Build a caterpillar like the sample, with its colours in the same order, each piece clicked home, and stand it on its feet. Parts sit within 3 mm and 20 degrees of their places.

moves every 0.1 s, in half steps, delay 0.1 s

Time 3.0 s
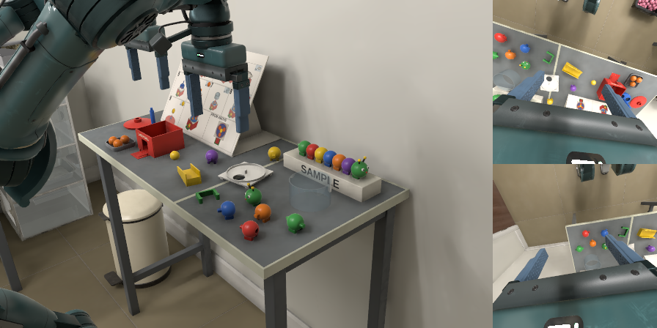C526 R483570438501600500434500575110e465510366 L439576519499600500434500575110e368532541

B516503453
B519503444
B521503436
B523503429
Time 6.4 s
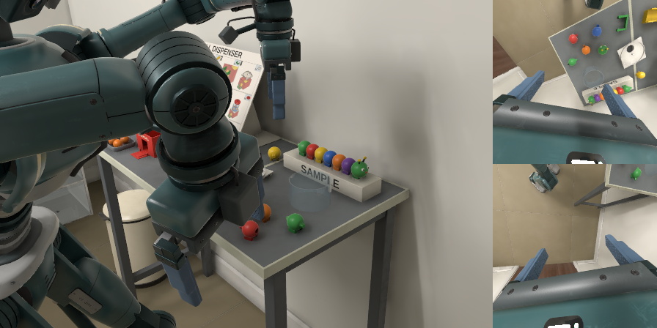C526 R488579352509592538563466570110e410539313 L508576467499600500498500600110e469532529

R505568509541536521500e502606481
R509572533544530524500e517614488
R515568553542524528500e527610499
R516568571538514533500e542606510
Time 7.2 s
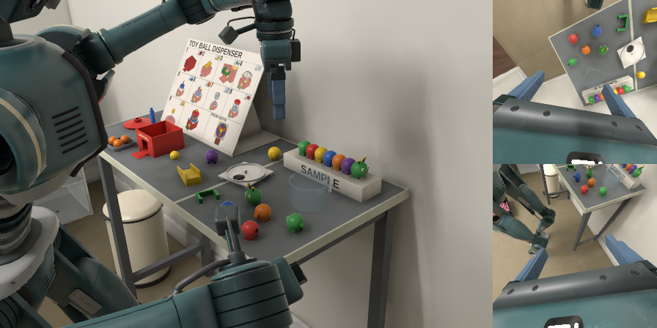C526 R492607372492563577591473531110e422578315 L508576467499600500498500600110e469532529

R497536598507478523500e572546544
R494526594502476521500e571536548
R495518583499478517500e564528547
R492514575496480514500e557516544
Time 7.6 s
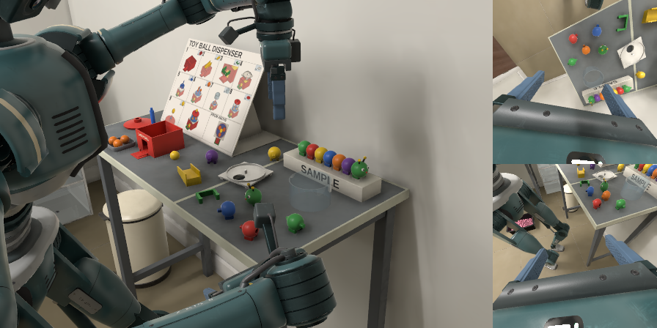C526 R491615393469555578589488545110e438589324 L508576467499600500498500600110e469532529

R491510564495482511500e549508538
R492506551494484508500e541504532
R493506539495488506500e530502525
R495504526497492503500
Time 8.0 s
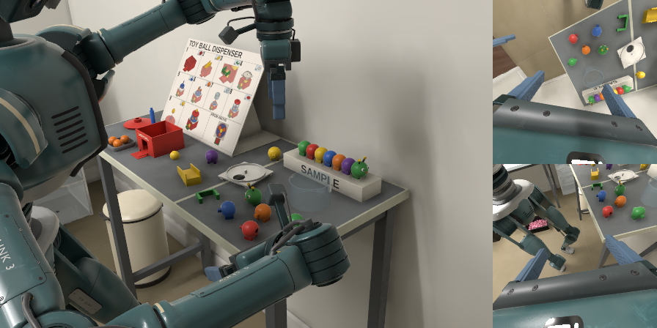C526 R490617408453554570582498557110e449591333 L508576467499600500498500600110e469533529

R496500514497496501500
hold
hold
R500502500500500500460 L500502500500500500460
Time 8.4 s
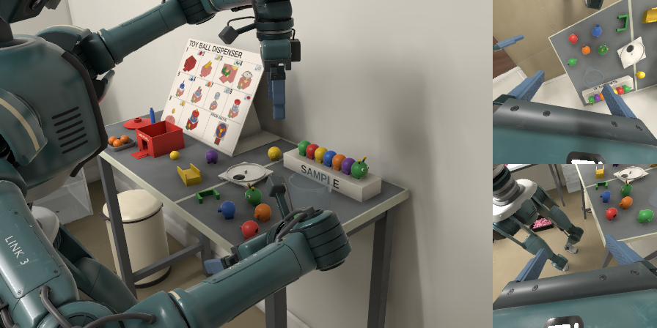C526 R489617411449555567580500560110e452591336 L508576467499600500498500600110e469532529

R500508500500500500460 L503514499501506498460
R500518500500500500460 L504530500500514496460
R502528501503500499460 L510554498499524493460
R502532501503500499466 L514576498499534493464
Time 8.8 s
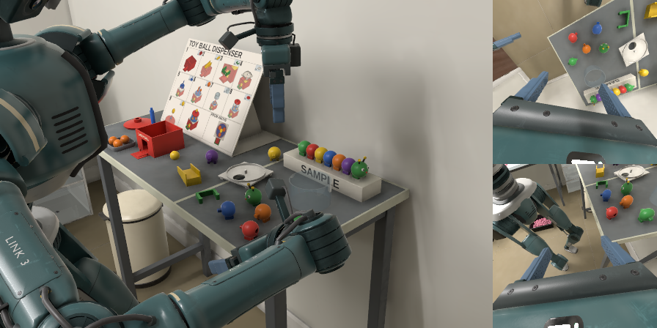C526 R489619411449555567580500560091e452592336 L508579466501600500503500600092e469534530

R501526498500500500500 L517592497498542490500
R498518499 L518600495497546488500
R500508500 L518604495497548488500
L519602493496548489500e503550512
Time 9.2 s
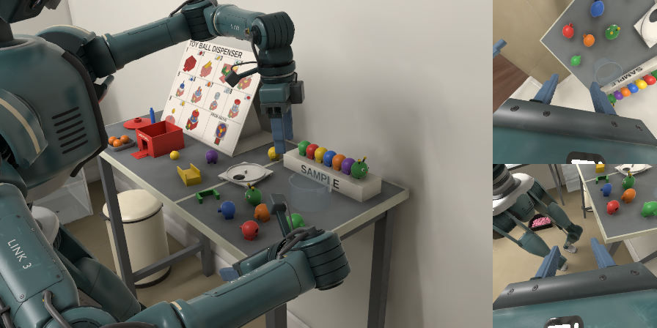C526 R489625411449554567580500560057e451594337 L512601466509600497536500593056e471547533

L516600494494546489500e501548512
L516590494493542490500
L511578494494536493500
L509564495494528493500
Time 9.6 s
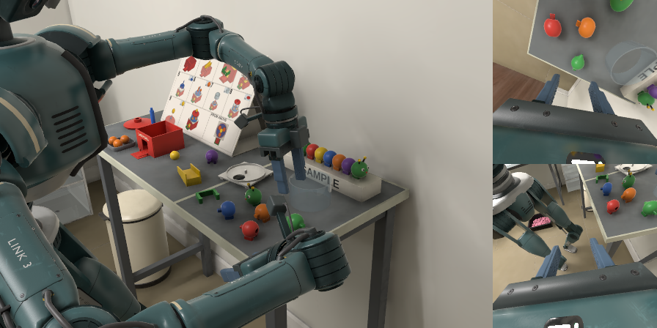C526 R489625411449554567580500560057e451594337 L515619464513599490562500578056e472555535

L505544498495518496500
L503526499498508499500
L500512500
hold
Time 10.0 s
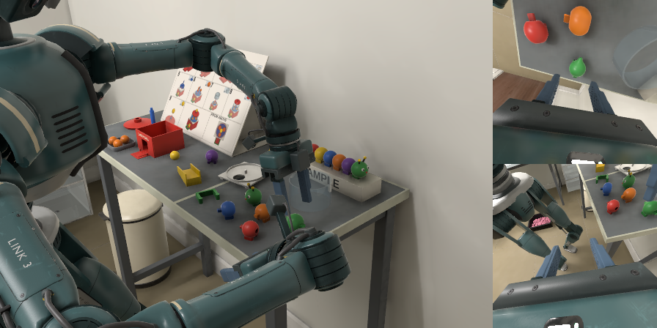C526 R489625411449554567580500560057e451594337 L516630464514598485573500568056e471562535

L500500500500500500500
hold
L500502500
L499514502
L499528506500502500500
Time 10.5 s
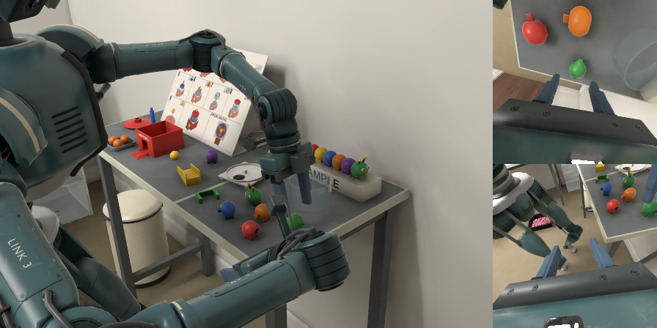C526 R489625411449554567580500560057e452594337 L516632464514598485573500568056e471563535

L498542508
L499546506501502498500
L499538502
L500524500
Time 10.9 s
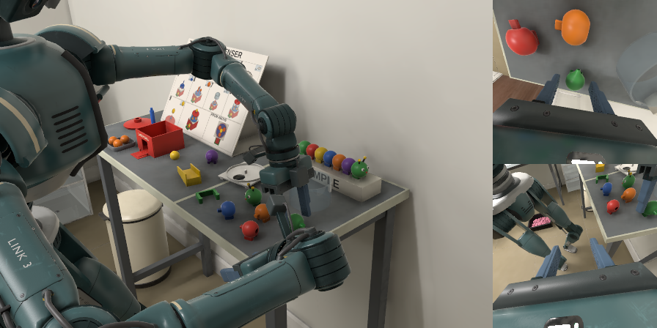C526 R489625411449554567580500560057e452594337 L516640465514598485574500567056e471566535

hold
hold
hold
L500500500500500500460
L500500500500500500460
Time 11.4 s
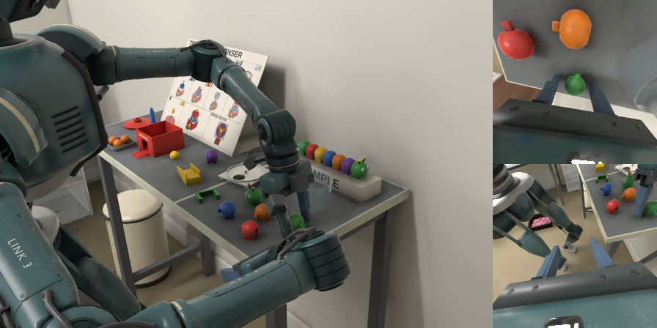C526 R489625411449554567580500560057e452594337 L516642465514598485574500567056e471568535

L500500500500500500460
L500500500500500500460
L500500500500500500465
hold
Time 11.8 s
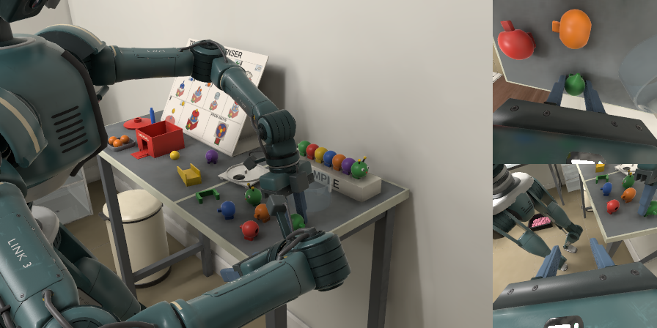C526 R489625411449554567580500560057e452594337 L516642465514598485574500567034e471568535

hold
hold
L499486497
L496472494500496500500
L492470490500480500500
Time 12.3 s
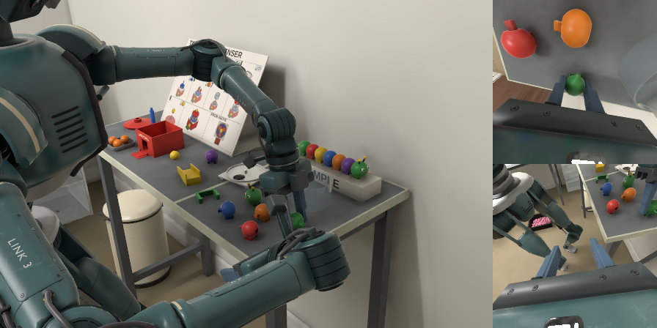C526 R489625411449554567580500560057e451594337 L516640465514598485574499567033e471567535

L489482486499464502500
L491488487497452501500
L492492490498448499500
L493494492500446500500
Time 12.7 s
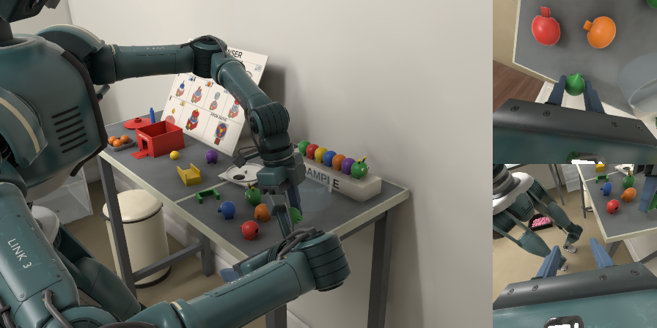C526 R489625411449554567580500560057e451594337 L514636462518598489552500585033e472565534

L492496490500446500500
L492496490500446500500
L491498491500446500500e509496476
L491498491499446502500e509496476
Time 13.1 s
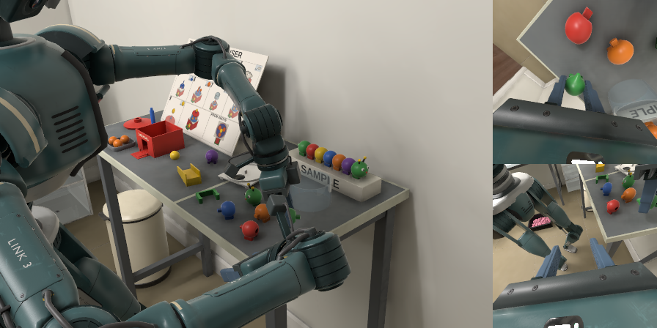C526 R489625411449554567580500560057e452594337 L512635460521598497514500599033e473565530

L491498491498444499500
L490498493500446500500
L489498491500446500500
L489500491500444500500
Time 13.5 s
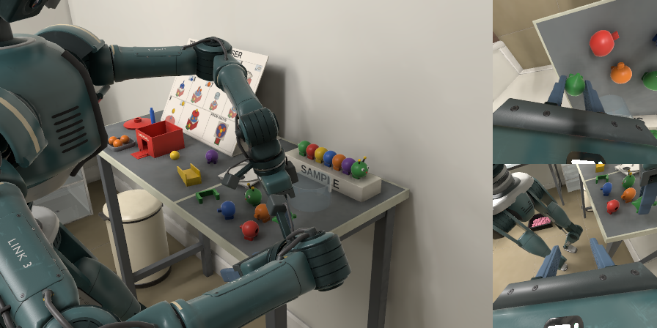C526 R489625411449554567580500560057e452594337 L510635458520598506473500596033e475564525

L489500491500446500500
L489498491497446501500
L489498491498446499500
L487500490500444500500
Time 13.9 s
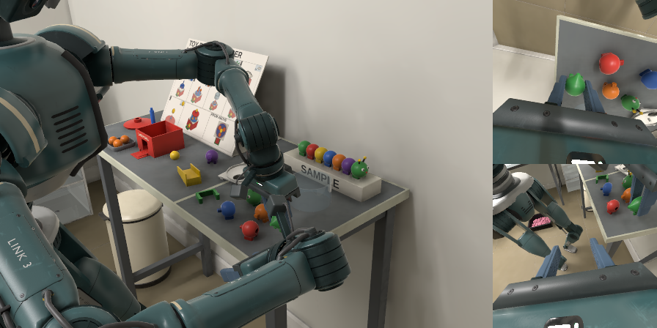C526 R489625411449554567580500560057e451594337 L508634456516598513437500577033e477566520

L487502490500446500500
L487502490500446500500
L489500491500446500500
L487500490497446501500
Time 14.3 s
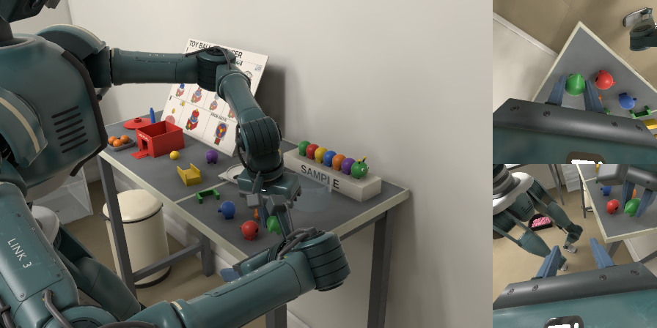C526 R489625411449554567580500560057e451594337 L505635454510598519411500546033e477568514

L487502490497446501500
L487506490500446500500
L488506488500446500500
L490506489500446500500
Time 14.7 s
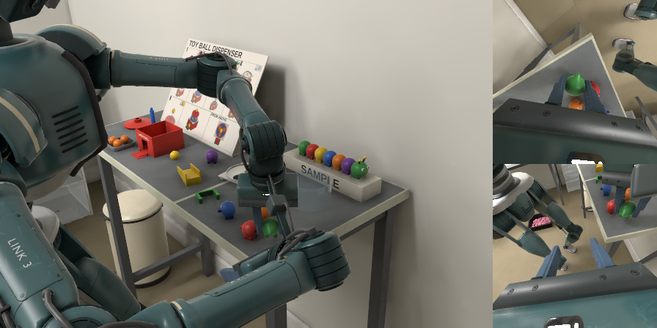C526 R489625411449554567580500560057e451594337 L502635451500598521400500501033e478571510

L489508491500446500500
L489510491500446500500
L491510491500446500500
L494512495500446500500
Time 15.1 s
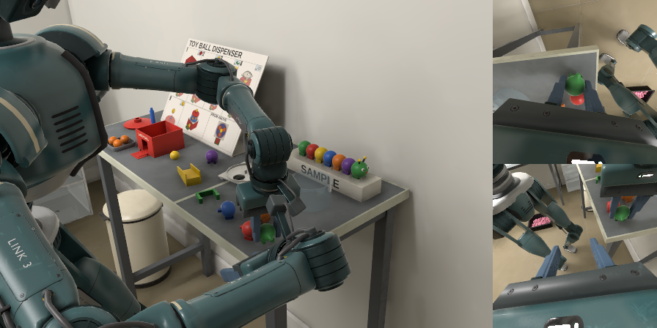C526 R489625411449554567580500560057e451594337 L500637449492598519408500461033e477574508

L495516496498450499500
L497520497498468499500
L498524499
L500516500
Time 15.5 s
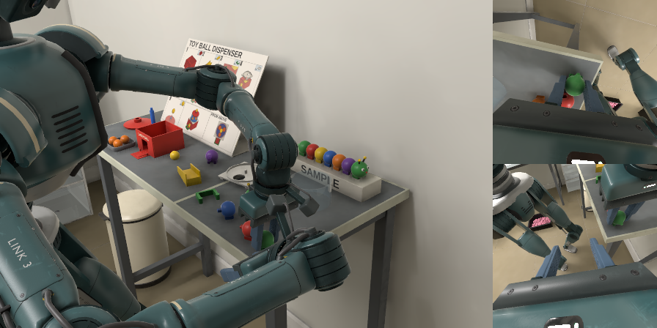C526 R489625411449554567580500560057e451594337 L499641449487598516420500440033e477576508

hold
hold
L500502500500500500513
hold
hold
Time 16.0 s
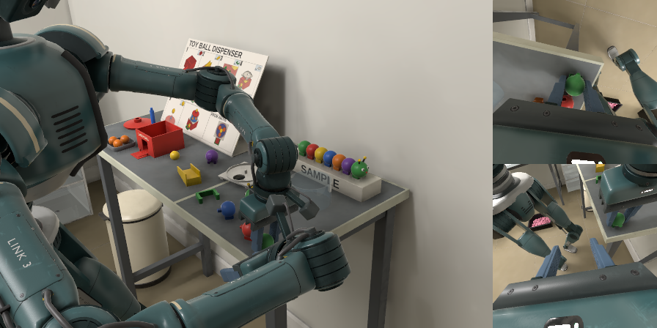C526 R489625411449554567580500560057e451594337 L499642449487598516420500440035e476577508

hold
L501492498500500500506
L503476497
L499462502496498498500
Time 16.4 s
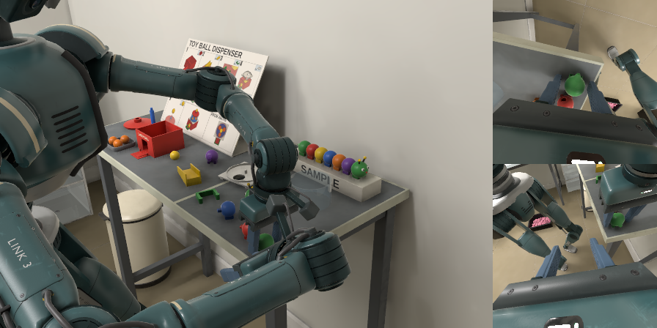C526 R489625411449554567580500560057e451594337 L499642449487598516420500440052e476577508

L492452512491492491500
R504502506 L488460521481484483500
R511504518 L487472523473476477500
R523506532 L487486525469472472500
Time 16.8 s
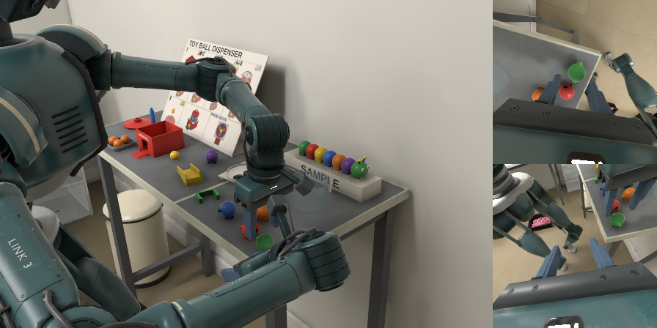C526 R490625412449554567580500560057e453594338 L497632451496600505426501433052e475573522

R536510547 L487490525468472468500
R541512558 L488492525472472465500
R546514563 L488492527475470464500
R543516564 L487496525478474470500
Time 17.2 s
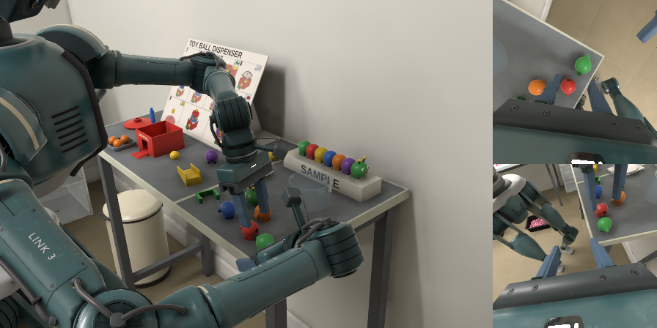C526 R496627421449554567580500561057e459596347 L495630456518597487440501420052e469575536

R539516564 L489504519485484480500
R529520562 L495506511492492488500
R515524558 L498504505498496495500
R504522544
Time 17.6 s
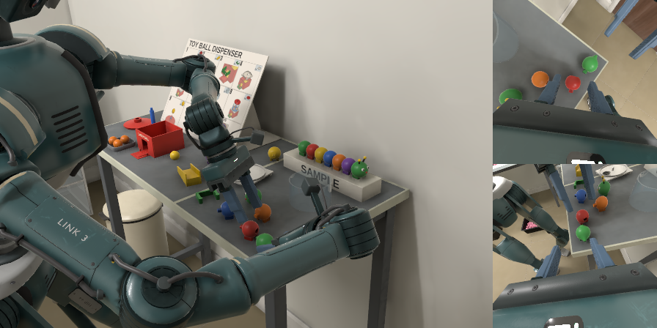C526 R504631435449554567579500561057e467596361 L493630460537591479452500412052e462579546

R495516526
R492510514 L501500498
hold
hold
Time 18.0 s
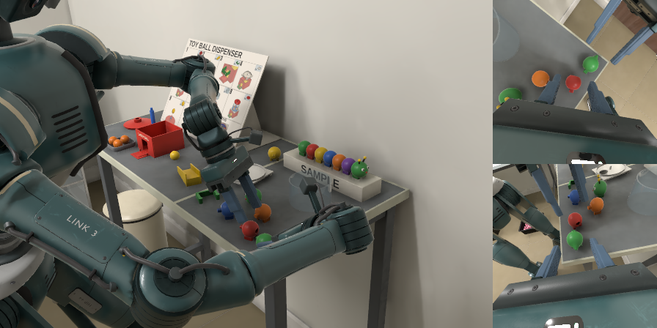C526 R504634442449554567580500561057e468598366 L492630460537590480452500412052e462579546

hold
R495506506500498500496 L500514500500502500500e500500500
R486512516 L502530501e497508501
R480520524500498500500 L502544501500502500500e496516500
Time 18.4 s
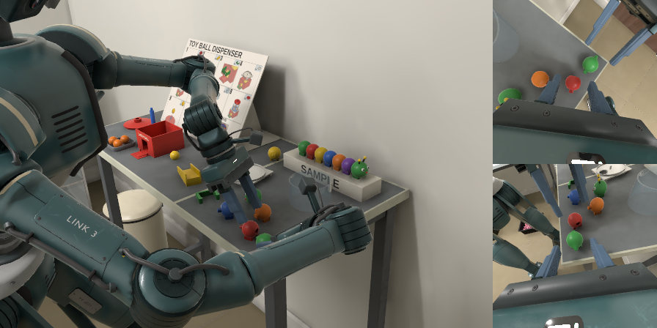C526 R503635443449554567579500561053e468599367 L493632460537591479452500413052e462579546

R479522526500498500500 L501548498500504500500
R484516521 L500538500
R490510513 L500524500
R493506506
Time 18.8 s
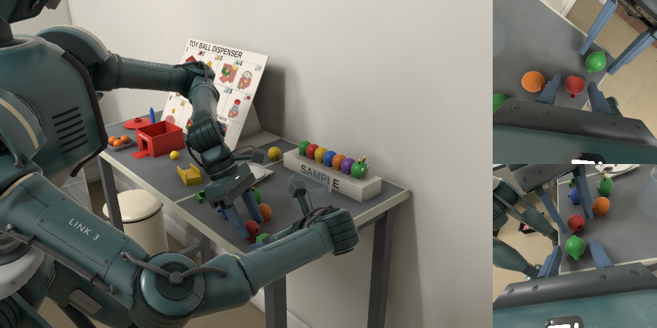C526 R499639448448554566579500562053e467601368 L493640460537591479450500413052e461583545

hold
L500500500
R502500501500500500460 L500502500500500500460
R502500501500500500460 L500502500500500500460
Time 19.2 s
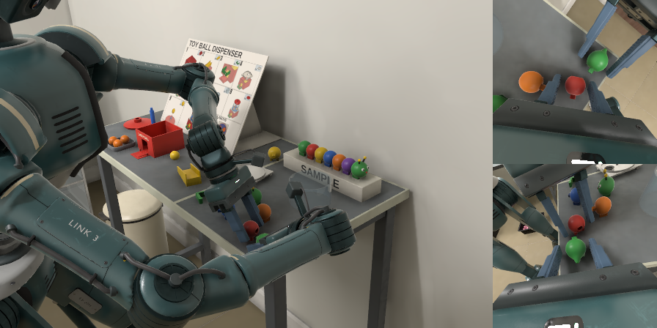C526 R499640448448554566579500562053e466602368 L493642460537591479450500413052e461583545

R500498500500500500460 L500500500500500500460
L500498500500500500460
hold
R500500500500500500460 L500500500
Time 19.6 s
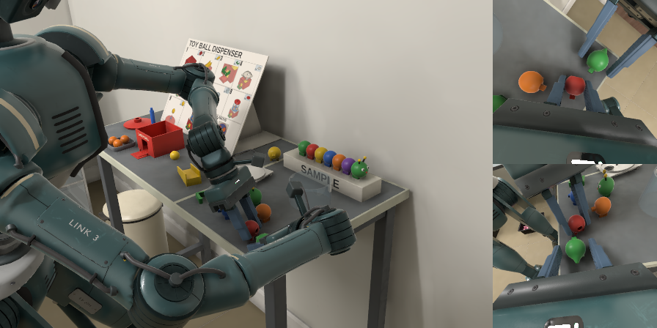C526 R499640448448554566579500562043e466602368 L493642460537591479450500413034e461583545

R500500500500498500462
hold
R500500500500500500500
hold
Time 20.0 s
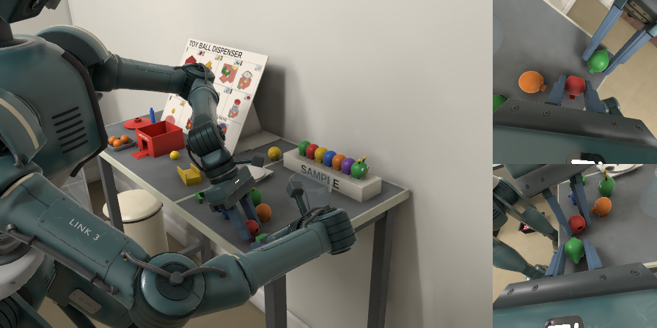C526 R499640448448554566578500562033e467601369 L493642460537591479450500413034e461583545

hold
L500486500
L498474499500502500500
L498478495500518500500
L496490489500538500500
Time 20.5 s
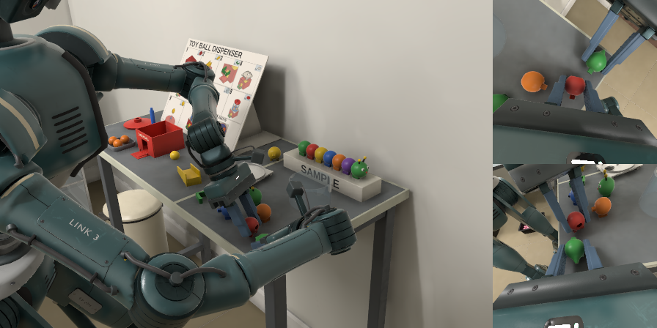C526 R499640448448554566578500562033e467601369 L493639460536591478448500415035e461581546

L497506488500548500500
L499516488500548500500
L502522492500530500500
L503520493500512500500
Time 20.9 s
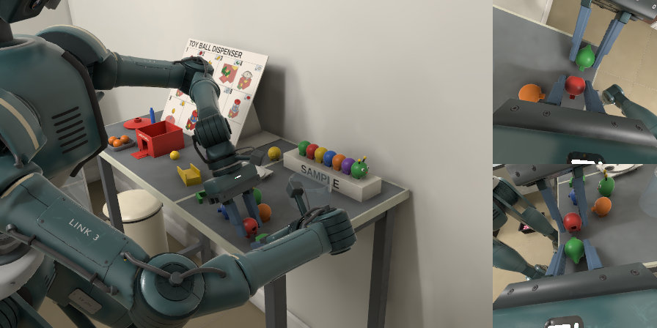C526 R499640448448554566578500562033e467601369 L492640458527591467423500436034e461580547

L502512496
L501504498
hold
hold
